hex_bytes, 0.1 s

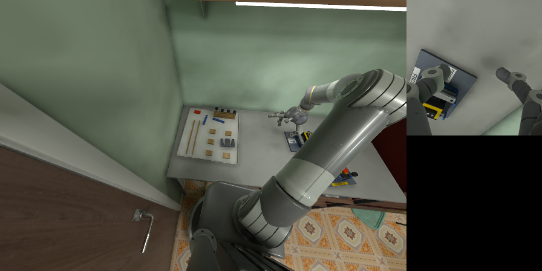R 536 725 506, 0 100 0, -45 0 89, 72, tips 0 -50 176, 30 123 158, 0 45 178, -30 124 157. Base. Camera 835, 0 85 53, 100 0 0

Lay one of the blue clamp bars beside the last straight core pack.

8EA9297FA7F5804656815800800800800800800800800800800800800800800800
